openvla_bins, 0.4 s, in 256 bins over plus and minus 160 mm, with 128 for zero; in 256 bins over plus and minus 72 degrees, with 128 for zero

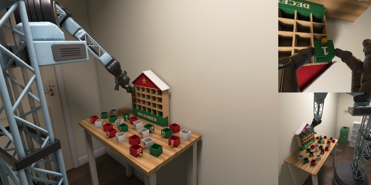R -82 -32 1368, 34 51 79, -83 -22 51, 46, tips 0 -36 176, 30 100 174, 0 33 177, -30 95 176. Camera 562, -7 -97 -25

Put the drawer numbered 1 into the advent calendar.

131 123 133 123 134 135 52 128 128 128 128 128 128 128 128 128 128 128 128
